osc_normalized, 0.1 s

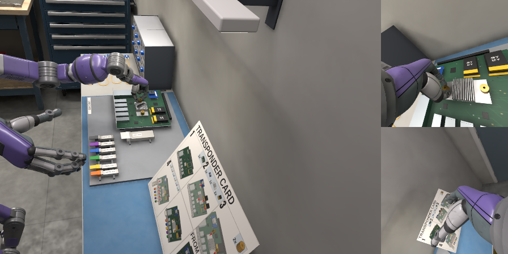R 421 -356 414, 86 43 -27, 35 -89 -30, 96, tips 15 -12 123, 21 106 124, 4 106 125, -13 107 122. L 660 294 54, 0 0 -100, -88 -48 0, 3, tips 16 -34 123, 16 -61 124, 6 -43 71, -10 -40 64. Base. Camera 487 -845 815, 28 74 -61, 96 -27 11

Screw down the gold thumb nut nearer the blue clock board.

[0.000, 0.000, 0.000, 0.000, 0.000, 0.000, -1.00, 0.000, 0.000, 0.000, 0.000, 0.000, 0.000, 0.000, 0.000, 0.000, 0.000, 0.000, 0.000, 0.000, 0.001, 0.003, 0.001, -0.001, 0.051, 1.00, 0.003, -0.059, -0.020, 0.010, 0.057, -0.018, 0.001, 0.003, -0.013, 0.000, 0.001, -0.014, 0.000, 0.000, 0.000]
